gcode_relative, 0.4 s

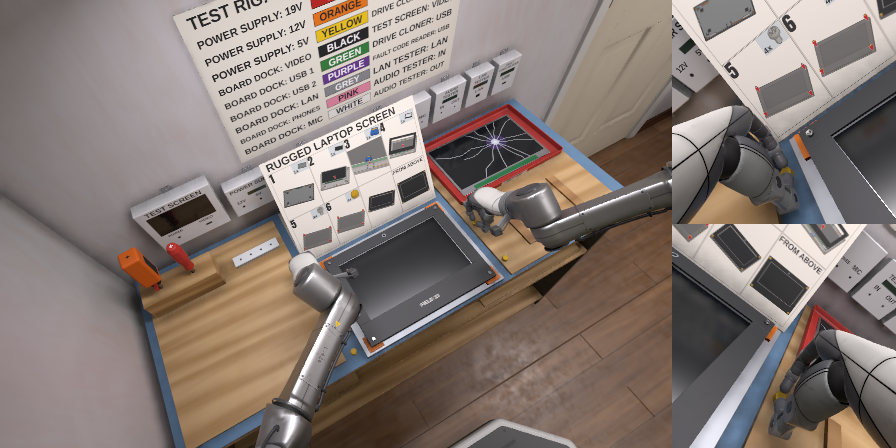R 692 -209 819, 0 0 -100, 100 1 0, 0, tips 18 38 122, 19 62 123, 7 47 72, -11 44 64. L 765 244 811, 0 0 -100, -100 -1 0, 0, tips 18 -40 122, 19 -64 124, 7 -47 73, -11 -44 65. Base. Camera 339 297 1726, 51 -17 -85, -46 -88 -10

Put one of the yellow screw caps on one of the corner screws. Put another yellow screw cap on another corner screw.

T1 G91 G1 X15.7 Y11.0 Z34.3 A0.0 B0.0 C0.0 S0.0
T1 M100 (thumb) 0.0 1.1 0.0
T1 M100 (middle) 0.1 1.0 -2.4
T1 M100 (ring) 0.0 1.1 -2.1
T2 G91 G1 X0.0 Y-0.6 Z28.2
T2 M100 (middle) 0.0 -1.0 -1.0
